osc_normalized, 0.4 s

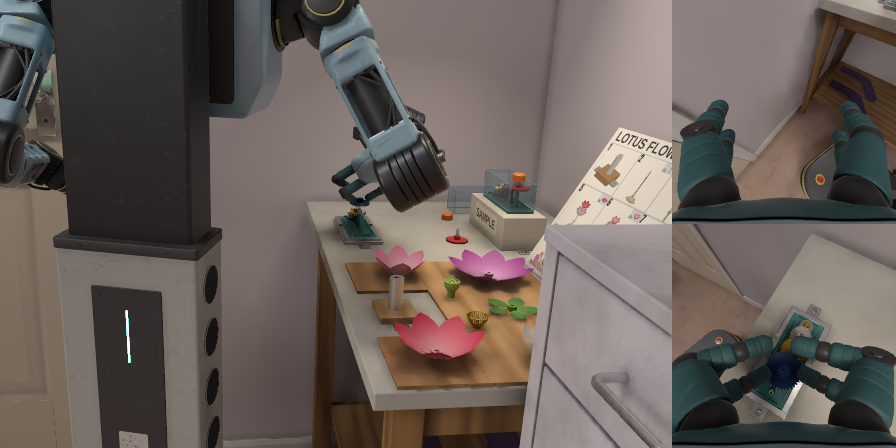R 385 -244 857, 42 45 -79, 73 -68 0, 14, tips 19 -17 107, 19 13 105, -19 21 108, -19 -21 108. L 315 230 807, 67 -47 -57, -57 -82 0, 112, tips 19 66 131, 19 -66 131, -19 -66 131, -19 66 131. Base. Camera -1006 -428 1218, 95 15 -29, 17 -99 4

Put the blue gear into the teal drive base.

[-0.006, -0.005, -0.043, -0.062, 0.052, 0.001, 0.75, 0.000, 0.000, 0.000, 0.000, 0.000, 0.000, 0.000, 0.000, 0.000, 0.000, 0.000, 0.000, 0.000, 0.000, 0.000, 0.000, 0.000, 0.000, -1.00, 0.000, 0.000, 0.000, 0.000, 0.000, 0.000, 0.000, 0.000, 0.000, 0.000, 0.000, 0.000, 0.000, 0.000, 0.000]
